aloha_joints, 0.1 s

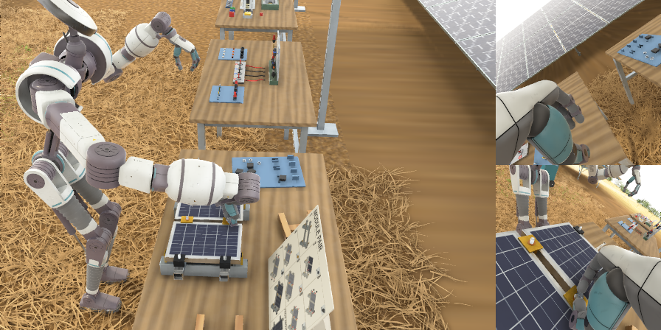R joints 103 54 -95 62 127 -89 -108, 728 -457 113, 0 0 -100, -38 93 0, 2, tips 24 41 133, 27 72 135, 9 54 92. L joints 4 56 49 133 69 -96 14, 445 524 290, 0 0 -100, -100 0 0, 40, tips 21 -28 153, 33 -89 155, 9 -88 155. Torso joints 503. Base. Camera 807 -1739 1232, -1 83 -56, 100 3 2
[0.063, 0.977, 0.856, 2.316, 1.209, -1.684, 0.251, 0.34, 0.021, -0.028, 0.153, 0.033, -0.089, 0.155, 0.009, -0.088, 0.155, 1.796, 0.945, -1.657, 1.079, 2.215, -1.561, -1.886, 0.02, 0.024, 0.041, 0.133, 0.027, 0.072, 0.135, 0.009, 0.054, 0.092, 0.503, 0.000, 0.000, 0.000]

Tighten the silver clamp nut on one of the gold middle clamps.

[0.060, 0.974, 0.854, 2.316, 1.205, -1.683, 0.249, 0.33, 0.021, -0.028, 0.153, 0.033, -0.089, 0.155, 0.009, -0.088, 0.155, 1.782, 1.077, -1.650, 1.248, 2.233, -1.245, -1.484, 0.00, 0.025, 0.053, 0.128, 0.029, 0.063, 0.130, 0.009, 0.054, 0.088, 0.504, 0.000, 0.000, 0.000]
